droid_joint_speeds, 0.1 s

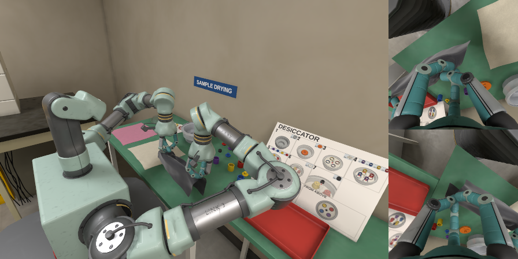R joints 105 28 -73 116 -116 133 134, 380 -98 154, 0 0 -100, -1 100 0, 5, tips 0 4 144, 10 6 140, -12 11 145. L joints 106 33 -73 118 -115 133 132, 378 127 155, 0 0 -100, -1 100 0, 8, tips 0 -21 132, 9 0 139, -6 2 137. Torso joints 247. Base. Camera -9 -499 616, 59 68 -44, 76 -65 3

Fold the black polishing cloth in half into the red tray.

[-0.10, -0.05, 0.25, 0.39, 0.13, 0.04, 0.45, 0.90, 0.000, 0.000, 0.000, 0.000, 0.000, 0.000, 0.000, 0.000, 0.000, -0.10, -0.02, 0.26, 0.39, 0.15, 0.03, 0.43, 0.96, 0.000, 0.000, 0.000, 0.000, 0.000, 0.000, 0.000, 0.000, 0.000, 0.000, 0.000, 0.000, 0.00]
